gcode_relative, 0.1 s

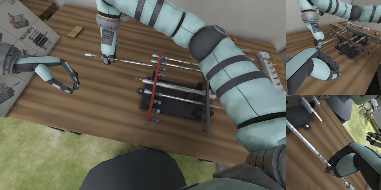R 546 -12 79, 27 -3 -96, -85 45 -25, 4, tips 12 30 105, 18 46 106, 3 47 105. L 408 107 133, -60 -39 -69, -65 74 14, 3, tips 13 -32 105, 17 -47 106, 3 -47 105. Base. Camera 214 -19 413, 42 -18 -89, -24 -97 7

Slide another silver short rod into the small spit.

T1 G91 G1 X0.4 Y0.7 Z-0.7 A0.6 B-0.3 C-0.4 S0.0
T2 G91 G1 X0.0 Y0.0 Z0.0 A0.0 B0.0 C0.0 S3.0
